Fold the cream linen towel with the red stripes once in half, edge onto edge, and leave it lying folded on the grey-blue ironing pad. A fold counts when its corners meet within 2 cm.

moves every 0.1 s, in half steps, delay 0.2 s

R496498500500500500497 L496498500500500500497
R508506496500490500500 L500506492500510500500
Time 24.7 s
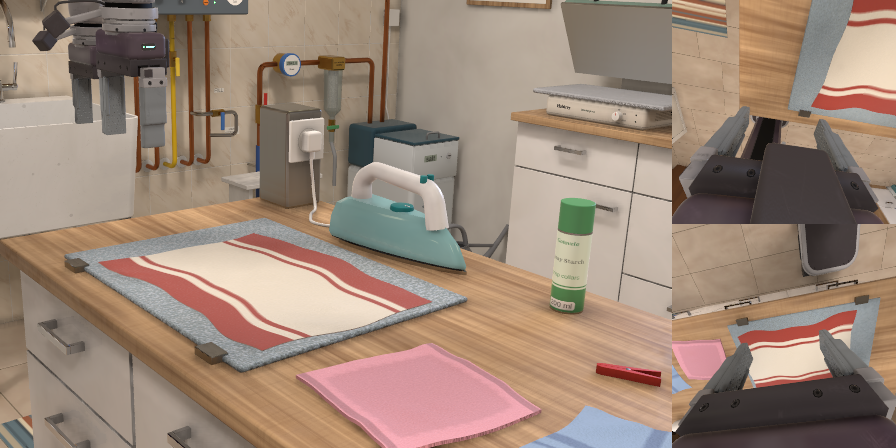C517 R441558514500600500436500577094e394447513 L408567594501600500563500422094e361459591

R524520489500474500492 L507516480500526500495
R541536482500458500500 L515528467500540500500
R553546478500446500495 L518536459500552500495
R559552476500440498500 L518540455500558500500
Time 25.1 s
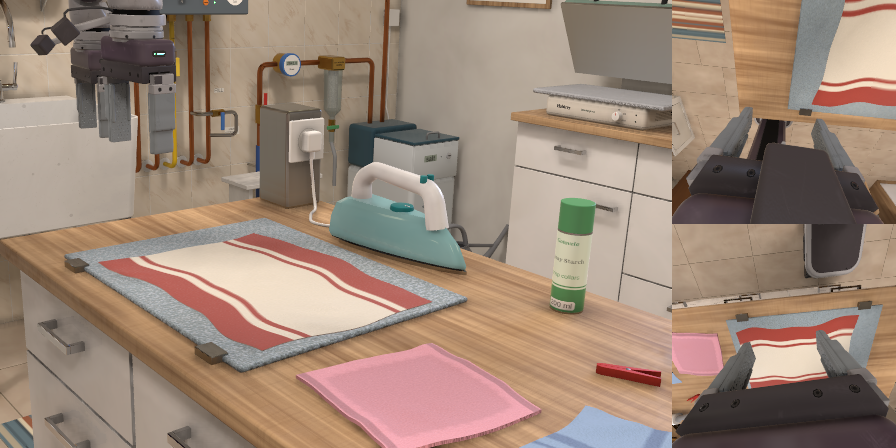C517 R444561513499600500427499569086e398449513 L409570591501600500553500415086e362460590

R559552474500438498496 L516542453498558500496
R557552474500436498500 L514542455498558498500
R557552476500436498495 L516542457498558498495
R557556476498438498500 L516544457500558500500
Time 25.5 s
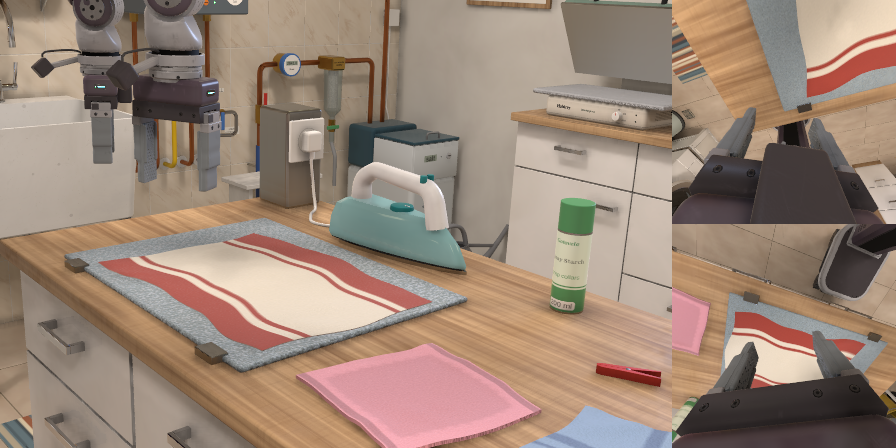C517 R457572508499600501405499532077e410459510 L414579582500600500515500401077e367468585

R557558476498438498495 L516546457500558500495
R555558476500438498500 L516548461500558498500
R553560478500438496495 L515550463498558498495
R549564480500438496500 L511552468498558500500
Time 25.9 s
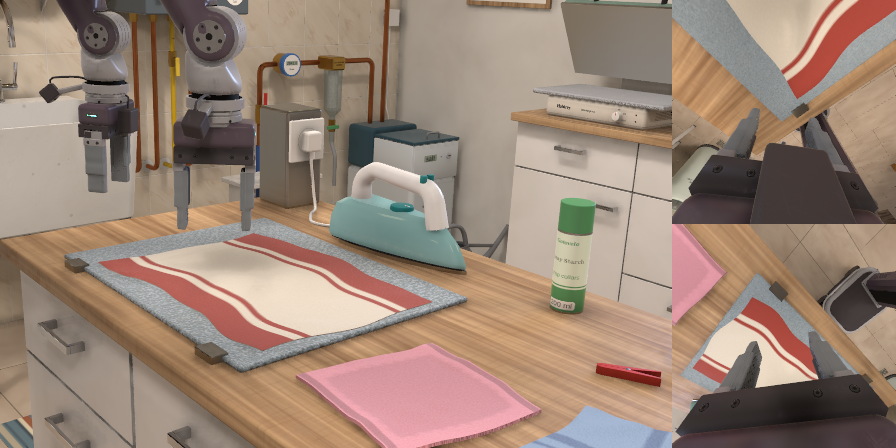C517 R469584503498600500401498488067e422472507 L418588573500600500473500404067e372477579

R545566482500438498500 L509554472500558500500
R533560485500444498500 L507550480500552498500
R520550491500458498500 L504540488498540498500
R508530496500474496500 L498524496498524500500
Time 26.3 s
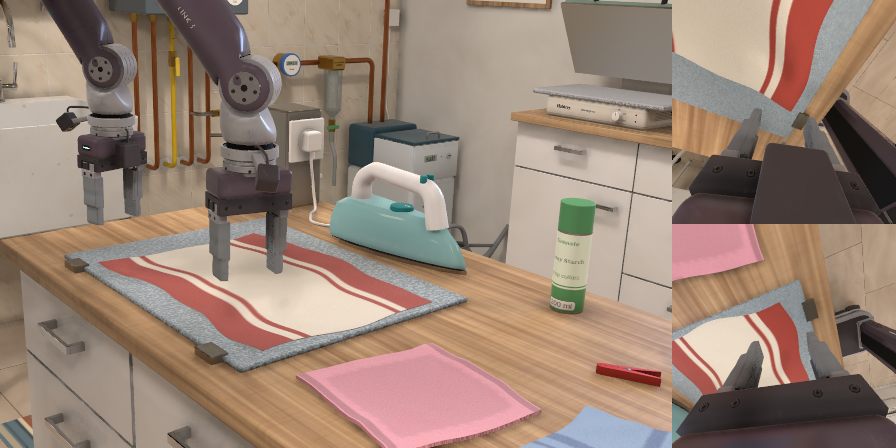C517 R479598499498600500415499447062e430488504 L421600566499600500436500423062e376488574

R502510500500488496497 L496508500500510500497
R498500500500498498497 L498498500500502498497
hold
hold
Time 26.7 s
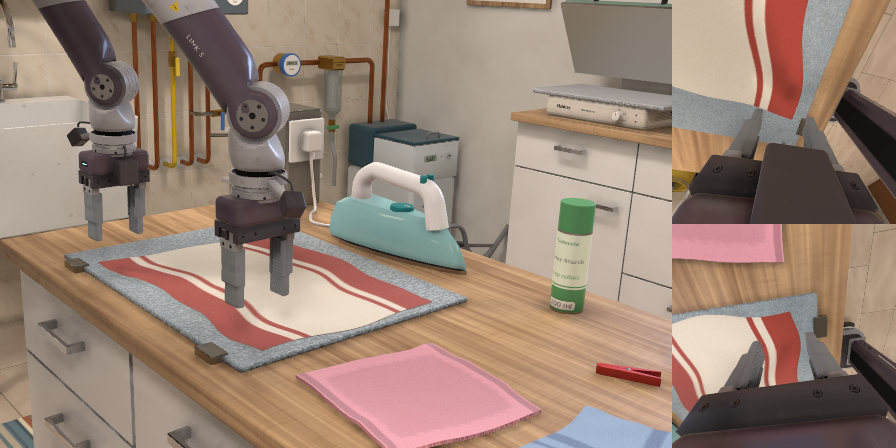C517 R481604498500600500425500433059e433495503 L421604565499600500425500434059e377494573

hold
R496496502
R496496502
hold
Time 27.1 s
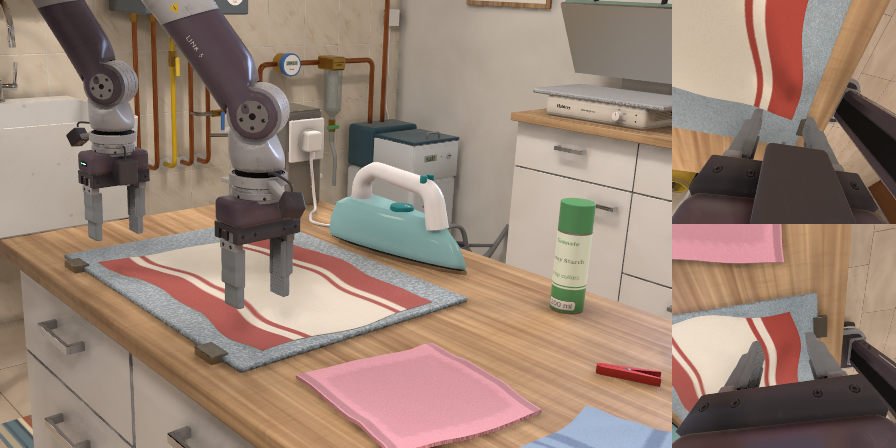C517 R481605498500600500425500434059e433496503 L421604565500600500425500434059e377494573

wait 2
L496498500
R494496500 L494496500
R494494500
hold
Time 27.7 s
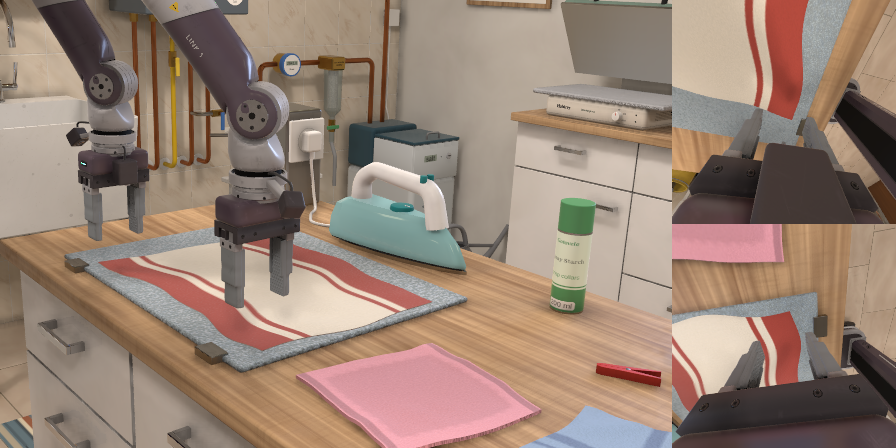C517 R481604498500600500425500434059e433496503 L421604565500600500425500434059e377494573

hold
R500502500 L498502500
R504520496500498500500 L500522498
R508540490 L504540496
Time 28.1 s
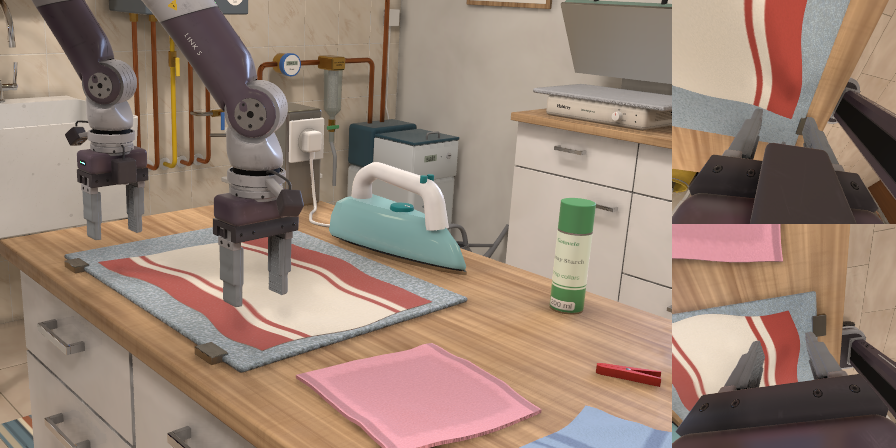C517 R481604498500600500425500434059e432495503 L421604565500600500425500434059e377493573

R508548490 L504548496500498500500
R506546494 L504544496
R502534496 L498534498
R498524498 L496524500
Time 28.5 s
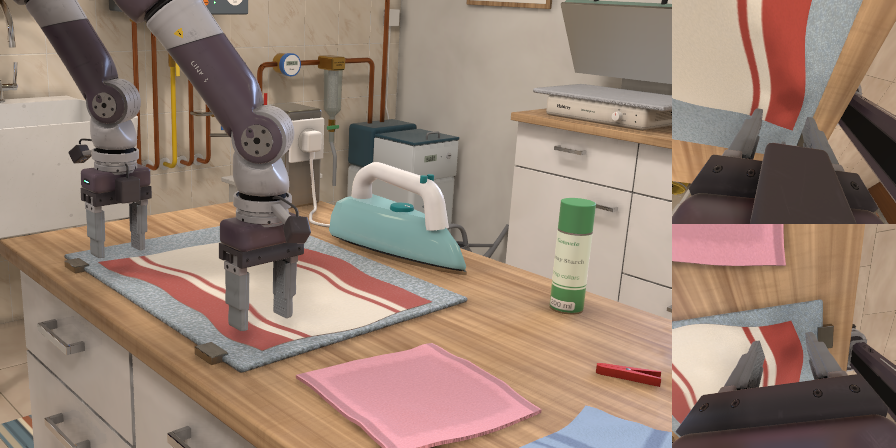C517 R483612496499600500426500433059e434503502 L422612564499600500426500433059e378501573

L496512500
R498502500
hold
hold
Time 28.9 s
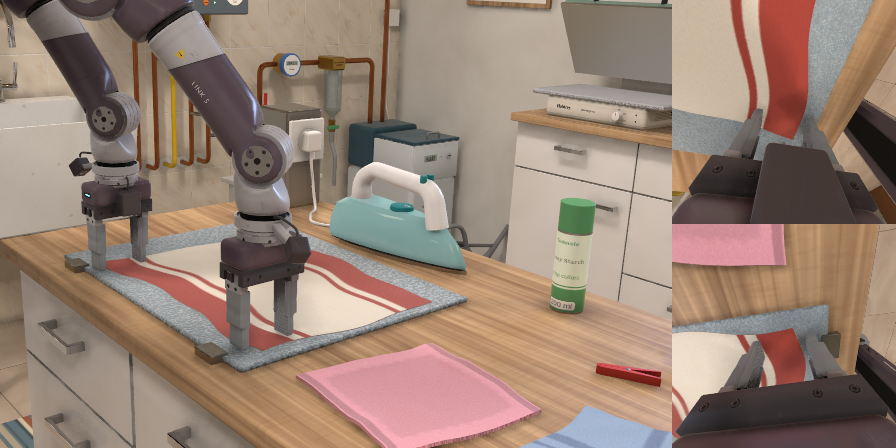C517 R483617496500600500426500433059e435508502 L422616564501600500426501433059e378505572

hold
hold
R498502500
R498508500
hold
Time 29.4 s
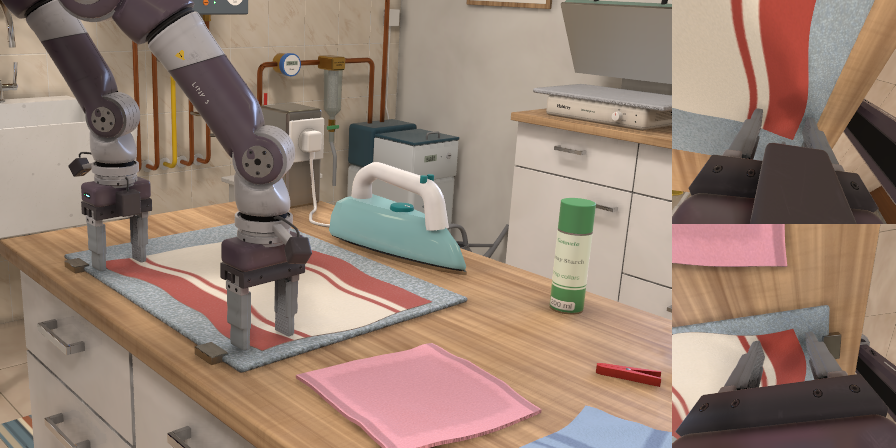C517 R483617496500600500426500433059e435509502 L422616564501600500426501433059e378505572

hold
hold
R494504498 L492506498
R490504494498498500491 L490506494500500502491
R488504492 L486506493
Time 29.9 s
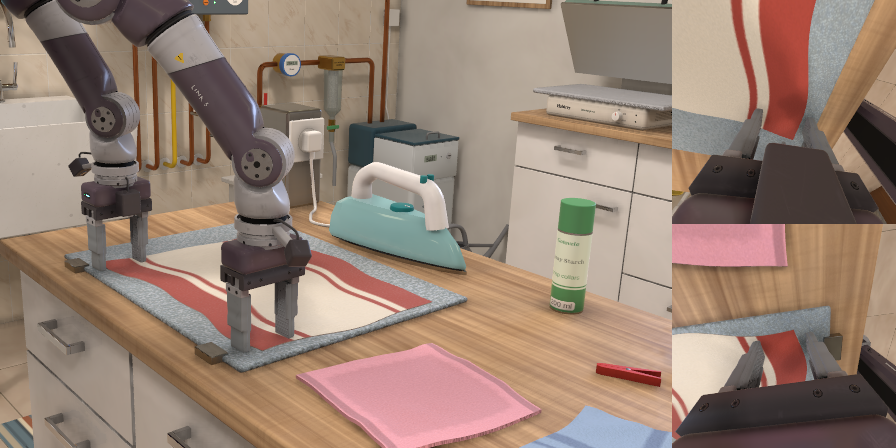C517 R483618496500600501426501433059e435510502 L422616564501600500426501433059e378506572

R484504491500500502490 L482506491498500502489
R482504489 L482506489
R484504489498500502490 L482506489498502504490
R484504491498500502500 L482506491
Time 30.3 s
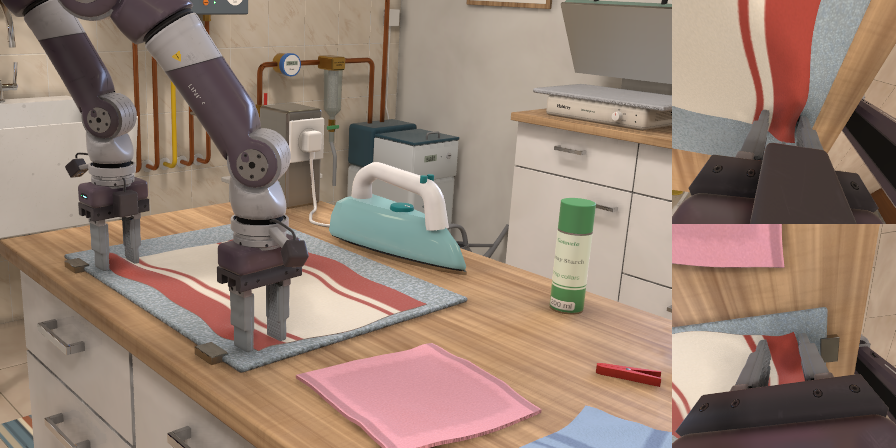C517 R482618495501600501426501433041e434508501 L421616563502600500426502432041e378505571

R484504493498500502490 L482506491498500504490
R484504493498500502490 L480506491498500502490
R484504491498500502490 L480506491500500502490
R484504491500500502490 L482504493500500504490
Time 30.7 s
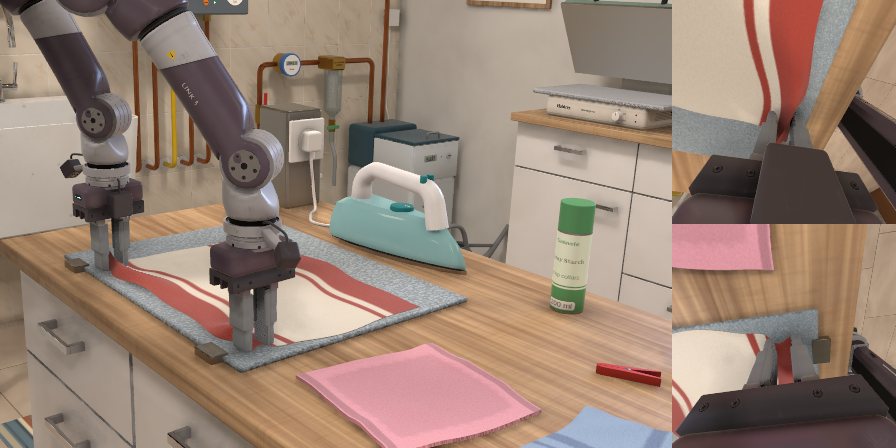C517 R480618493501600500426501433023e434507500 L420616561501600500426501433022e377504570

R484502493500500502493 L482504493500500504490
R488502494498500502493 L486502495498500502494
L490502498498500502494
R496502500500500500495 L492504500500500502495
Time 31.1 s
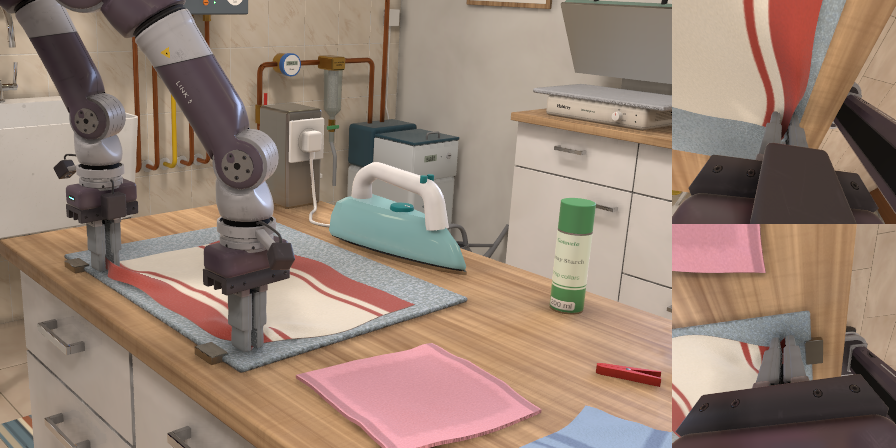C517 R478618491500600500426501433004e433506499 L418616560501600501426501433013e377503569

L494504500500500502500
hold
hold
hold
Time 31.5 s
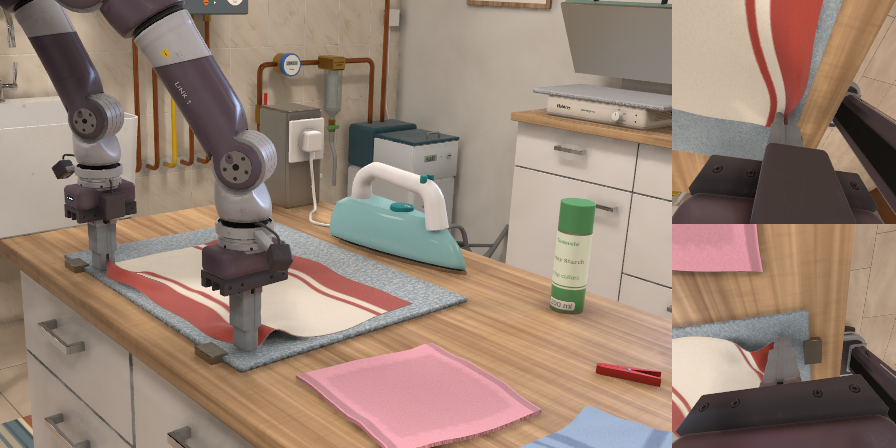C517 R478618491500600500426501433000e433506499 L417616559501600500426501433003e377503569

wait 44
R496486500
R496472502498500500540
R500460506498500500540
R503460514500500500540
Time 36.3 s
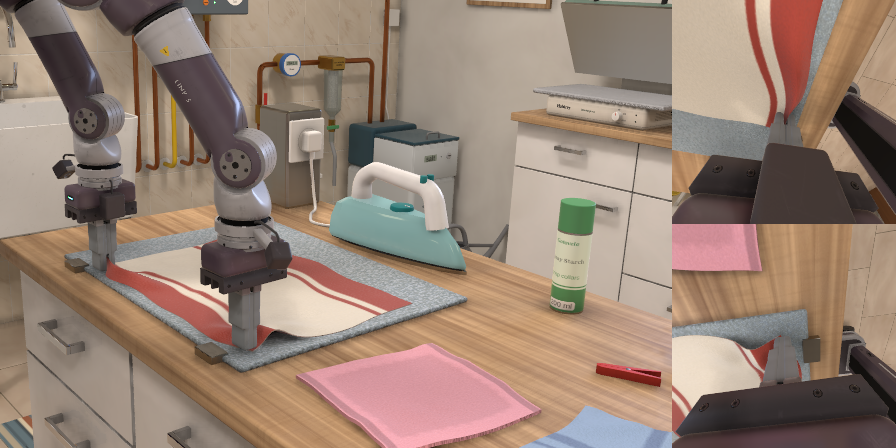C517 R478616491500600500426500433000e433505499 L417616559501600500426500433003e377503569

R509466520500500500536
R511476524
R511484520
R506490512
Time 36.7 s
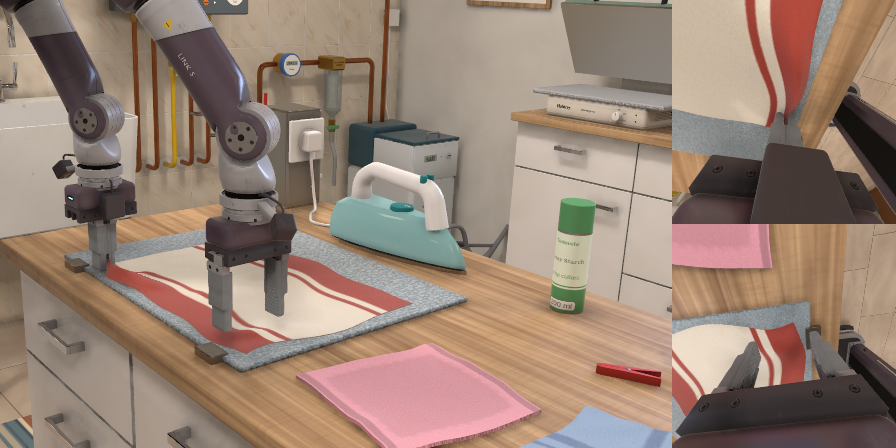C517 R479609494500600500426500433070e433499501 L417616559501600500426501433003e377503569

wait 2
R498498500
hold
R496500500500500500493
R486508495496500504500
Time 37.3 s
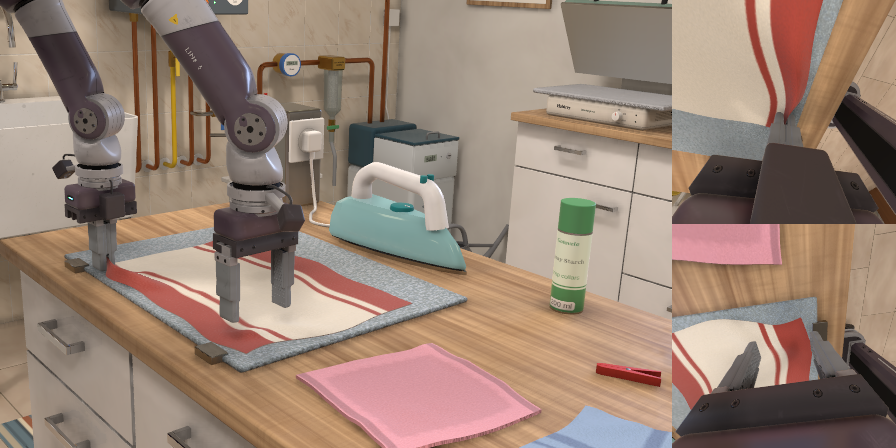C517 R481608496500600500426500433070e433499502 L417616559501600500426500433003e377503569

R476520489492500510500
R478528489491500512500
R486530493490500510500
R494528496492500506500
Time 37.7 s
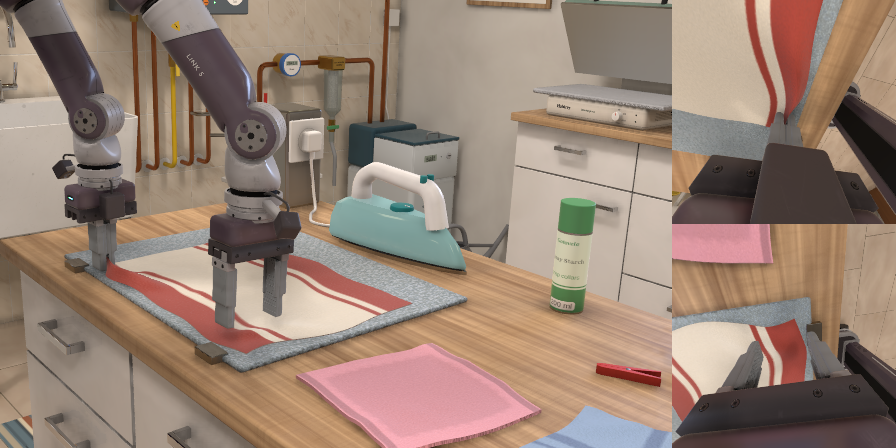C517 R478611495495600496426494433063e434500503 L417616559501600500426501433003e377503569

R496524500
R498516502
R502506504
R504506506
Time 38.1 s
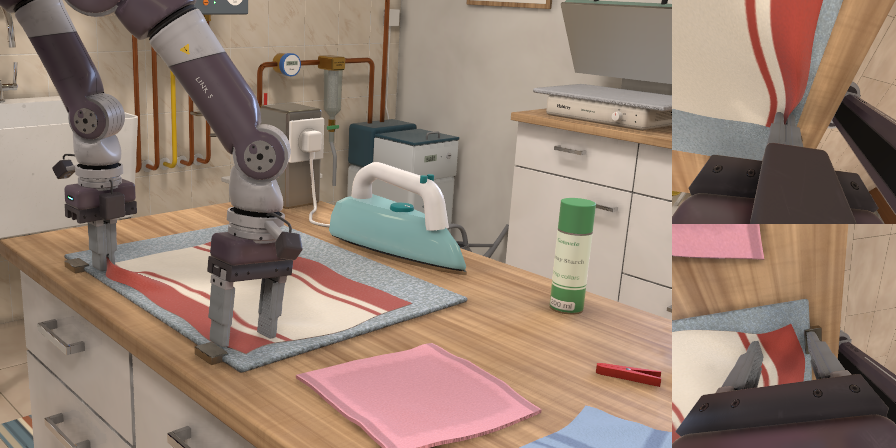C517 R477617494491599492427488433063e435507504 L417616559501600500426500433003e377503569

R508506510
R510506512502500498500
R510508512504500496500
R506508510508500494500
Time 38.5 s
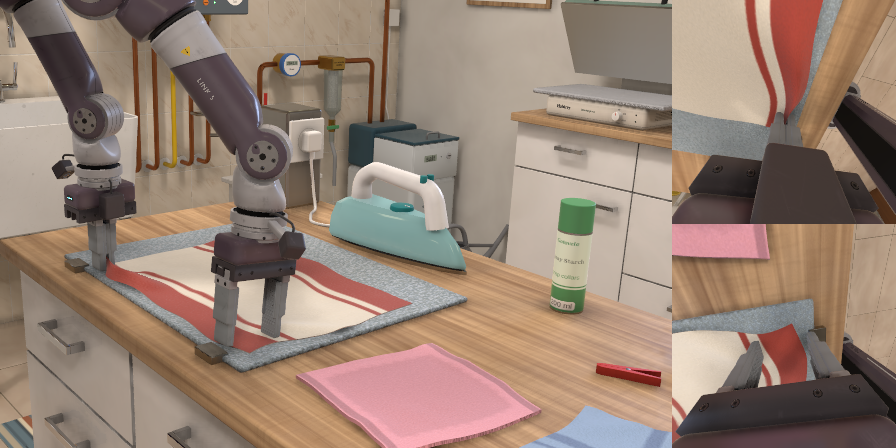C517 R478617495492599492426489433062e435508504 L417616559501600500426501433003e377503569

R500510506508500492500
R498510502508500492500
R498508502506500494500
R498508502504500496500
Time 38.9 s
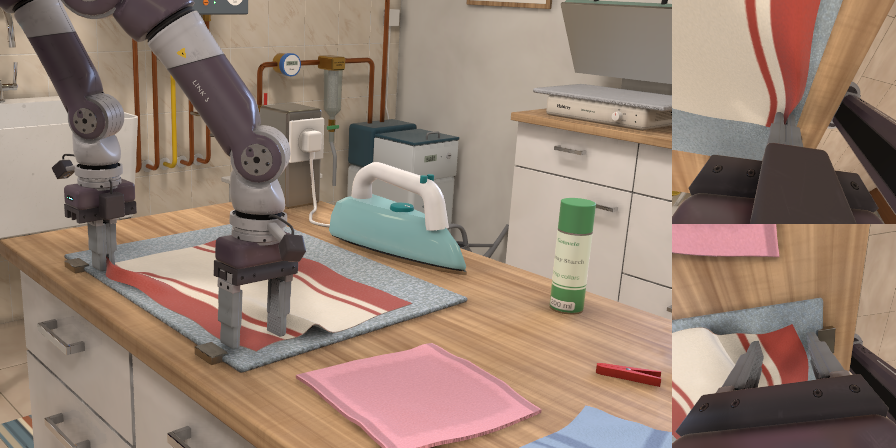C517 R480618496498600497426497433063e435508503 L417616559501600500426501433003e377503569

R498506502
hold
hold
R492506498500500502492
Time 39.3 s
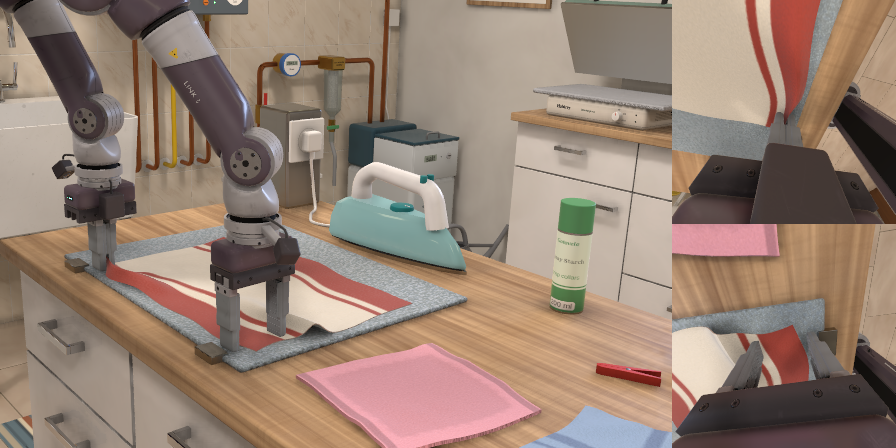C517 R480618496501600500426501433063e434507502 L417616559501600500426501433003e377503569

R486506495500500502483
R484506491
R480506489498500502490
R480506489
R482506491500500504490
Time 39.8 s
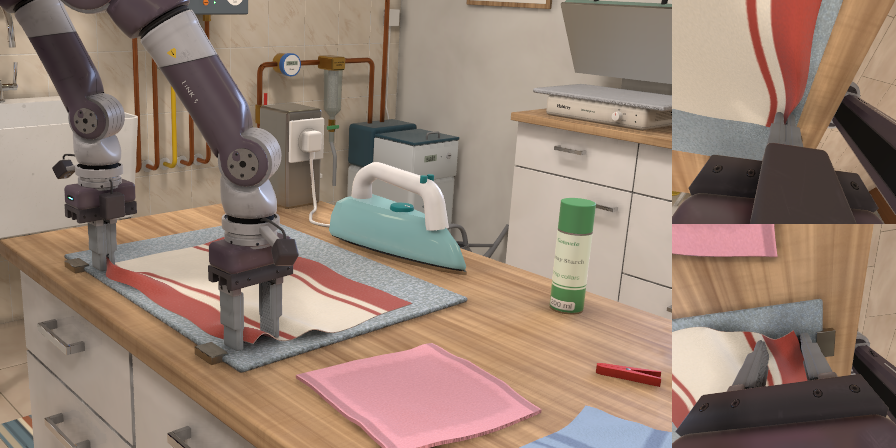C517 R479618496501600501426501433046e434506501 L417616559501600500426500433003e377503569

R482506491
R484506491498500502490
R484506491
R484506493498502502491
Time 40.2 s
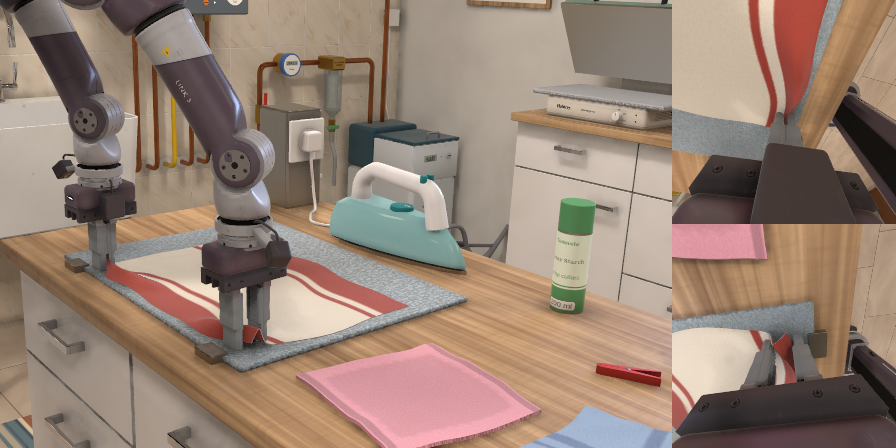C517 R477618494501600501426501433027e433505500 L417616559501600500426500433003e377503569

R482506493500502504492
R482506493500500504495
hold
hold
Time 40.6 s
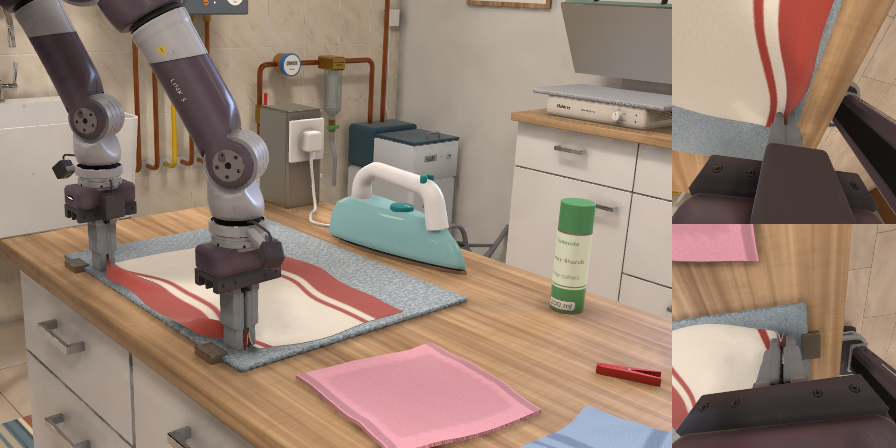C517 R476618492501600500426501433008e433504499 L417616559501600500426500433003e377503569

hold
R492506498
hold
hold
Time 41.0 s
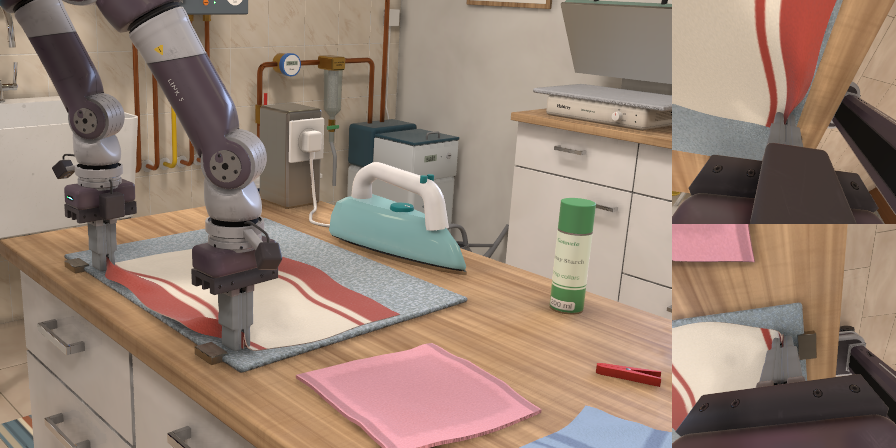C517 R475618492501600500426501433003e433504499 L417616559501600500426500433003e377503569

hold
R492504498
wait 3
R494490500500500498500 L496488502500500500500
R496474502500502496500 L498472504500502496500
R504452506500502492500 L504450506500502492500
R508436510500502492500 L510436512502502490500
R519428515502500490500 L523428519502502488500
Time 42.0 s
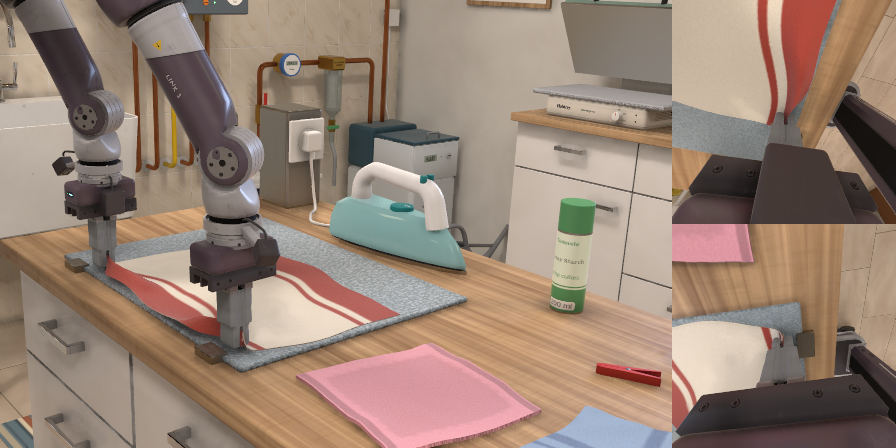C517 R475616492502600500426501433003e432502499 L418614560502600500426501433003e377500569

R533430523502500488500 L535432527501500486500
R549446530502502488500 L550450536501500486500
R562466538501502486500 L562470545499502486500
R568494541501502486500 L566496549499502486500
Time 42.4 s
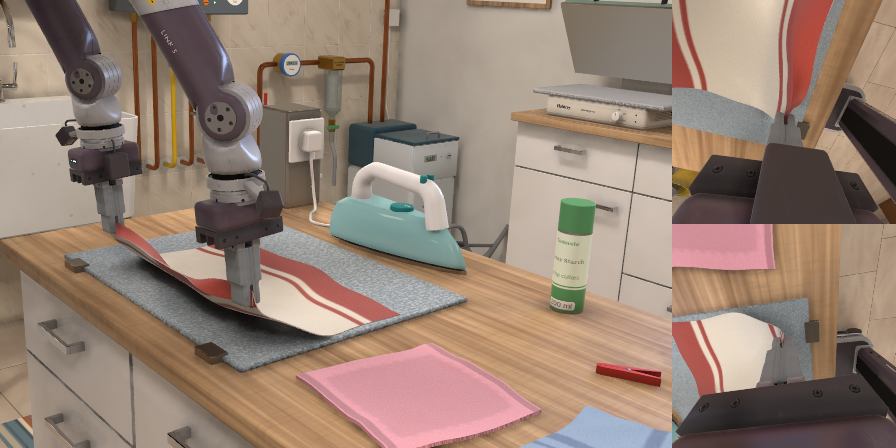C517 R479602495509600500426507433003e430490501 L422600563510599501426508434003e375488572

R568516545501502486500 L564518549501502486500
R562534543501502486500 L560534548501502484500
R556540540501502484500 L554542546501502484500
R541538532499500486500 L540540536501500486500
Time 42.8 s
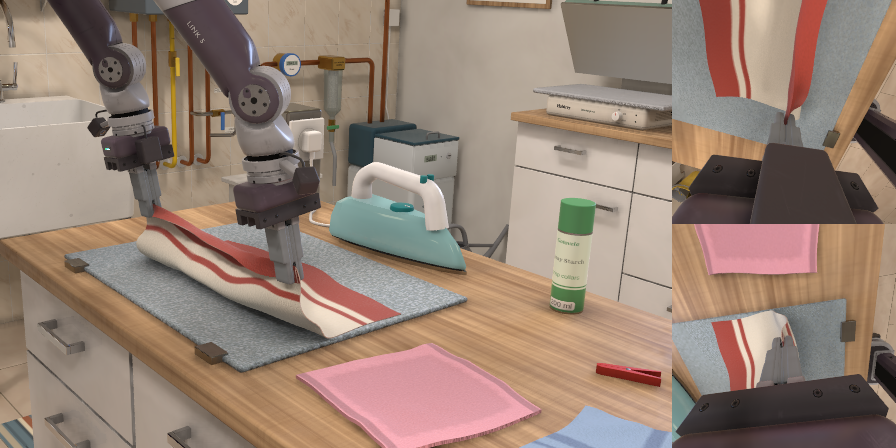C517 R493600503518598501425514435003e433494506 L436598573520598500426515435003e377492578

R529528523500500490500 L525532527502500490500
R515514513 L511518514
hold
R498498498 L496500500
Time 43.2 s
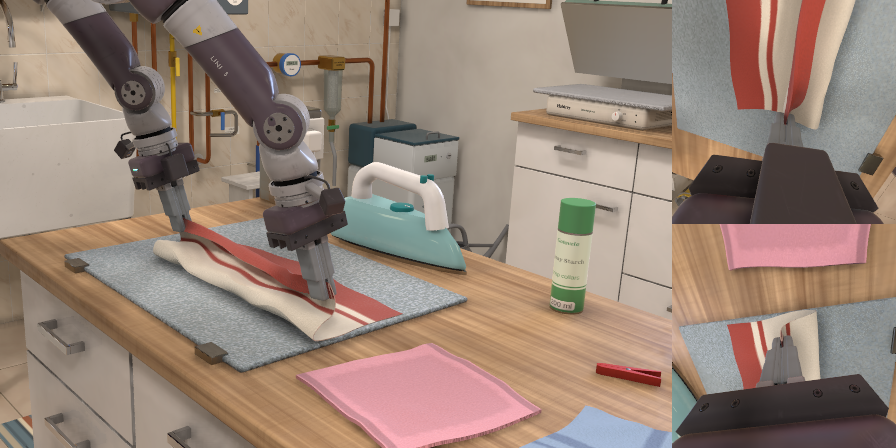C517 R503608511525597501426520435003e435505511 L446606581528596501427522435003e379502583

R496498498500500498500
hold
hold
hold
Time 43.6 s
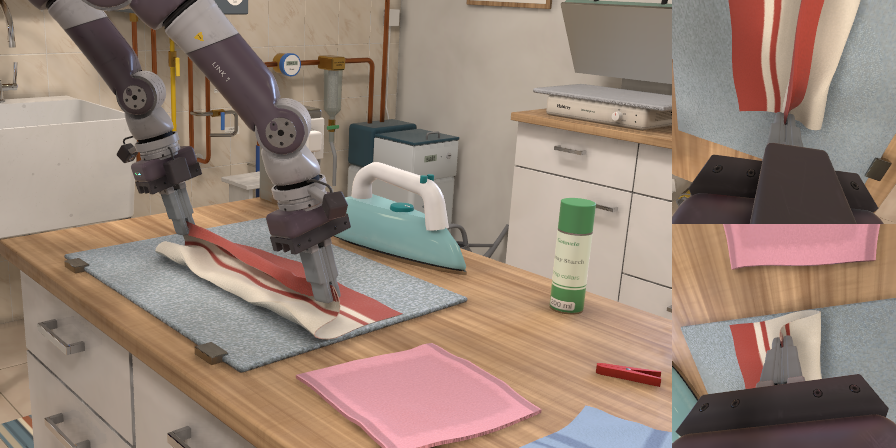C517 R503609511526597501427521435003e436506511 L446607581529596501427523435003e379504583

R510504508 L506504508
R523510517 L519512515
R529516521 L525516521
R531516523 L523518521
R529518521 L521518519
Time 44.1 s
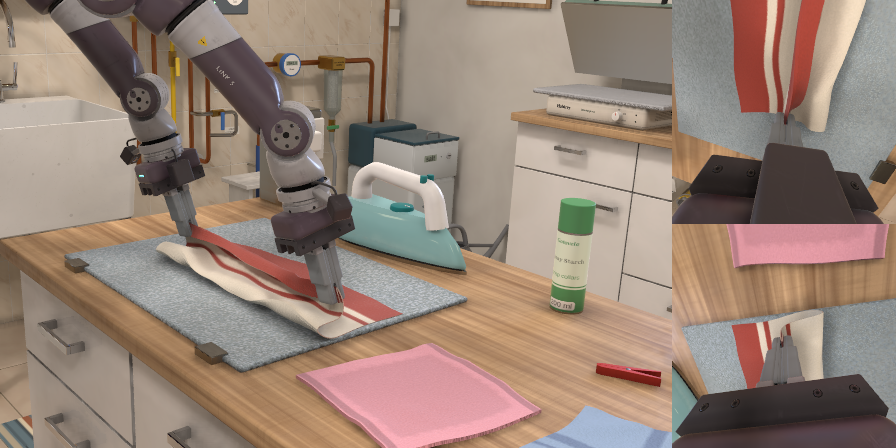C517 R505610513526597501427521435003e436509512 L448609583529596501427523435003e380507584

R525518519 L519518517
R519516515 L515516515
R512512511 L510512512
hold
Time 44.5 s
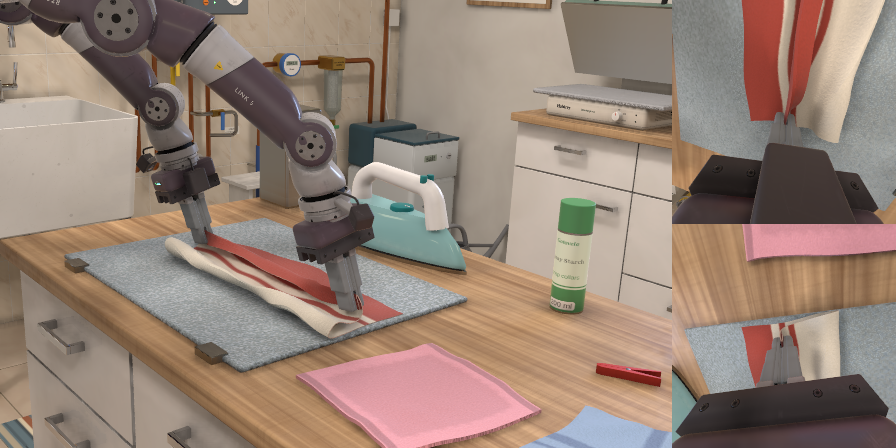C517 R512615517526597501427520435003e438521514 L453613586529596501427522435003e380517586

R500500502
L496500502
hold
hold
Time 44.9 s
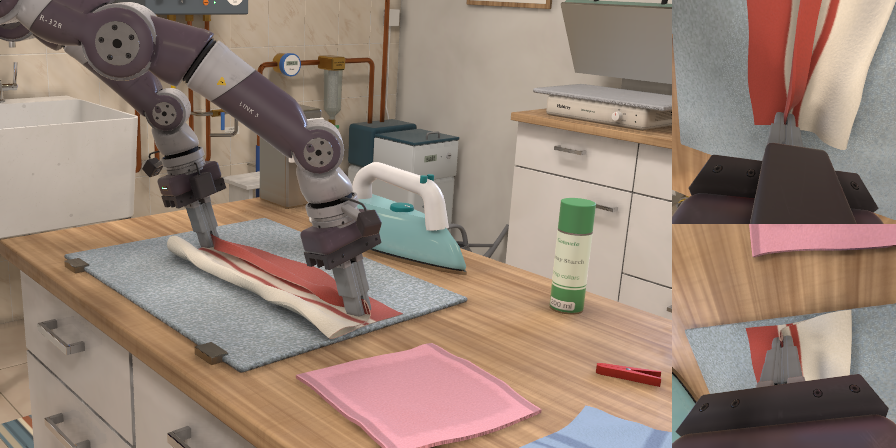C517 R514617519526596501427521435003e437527515 L455614588529596501427522435003e380522587

R504498506500502498500 L504500508
R512498511500502494519 L513498515500500498519
R517496515500500490500 L515496519500500496500
R513496517500498490523 L515494519500500494533
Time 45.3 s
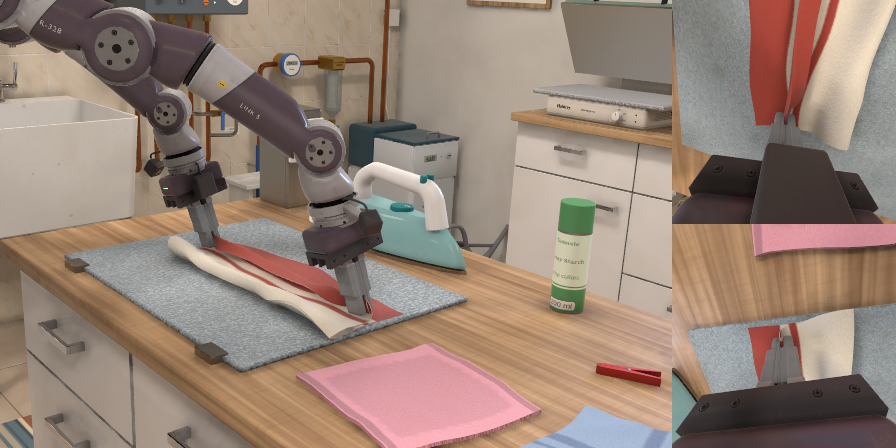C517 R515617520527596501426521436008e437528516 L456614588529596501427523435003e379523587

R515496517502500488500 L517494517502500492500
R513500515502500490522 L515498515502500492522
R508500512 L510498512
L500504504500500496500
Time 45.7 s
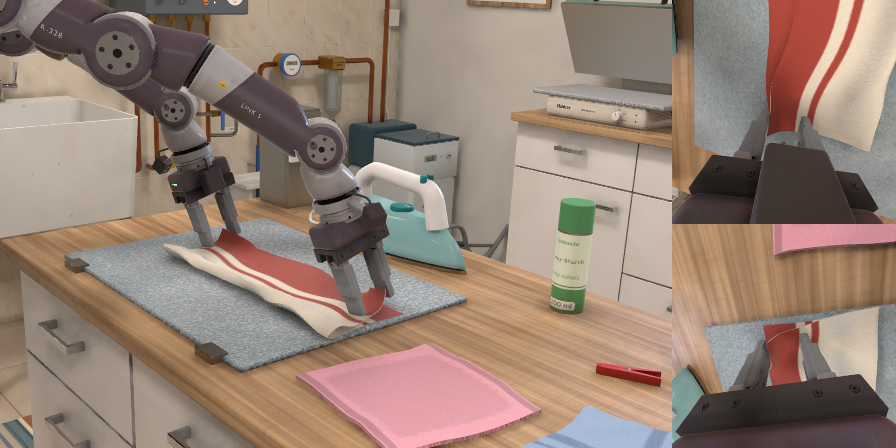C517 R519615523534594502428527436059e437530517 L460613592533594501428526435059e379528589

R498508502
hold
R500508500502500496500
R504508496502500494500
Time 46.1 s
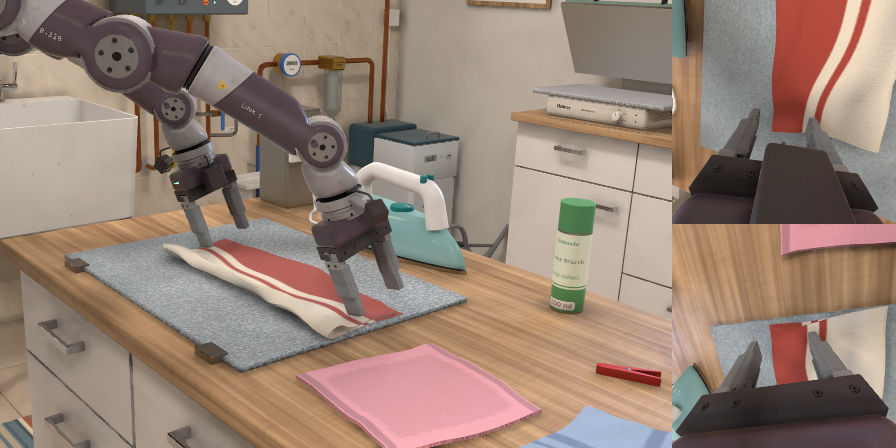C517 R520614524535594501429528435067e437531518 L461612593535594501429527435066e379528590

R506508492502500494500
R508506490500500494500 L500502502
R504494492 L500490500
R500478494 L498474498
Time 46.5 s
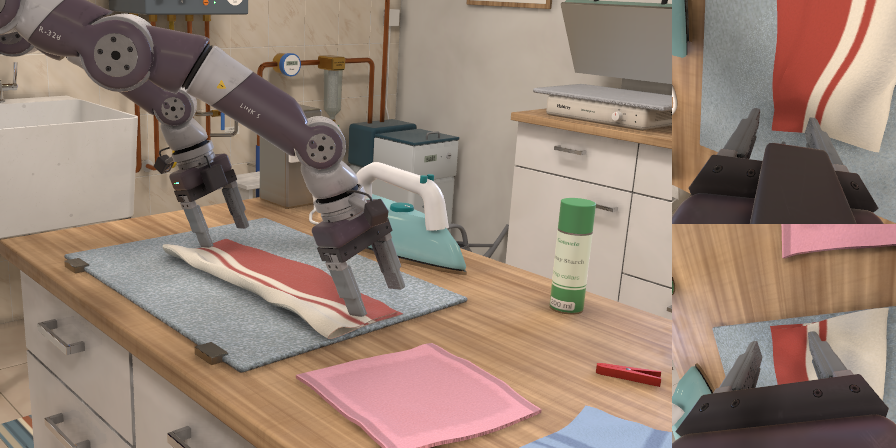C517 R520614523537593502429529436066e437530518 L461612593535594500429527435066e379528590

R492452492 L492448494
R480430489 L482430489
R467416481 L469418481
R459418474 L463418474
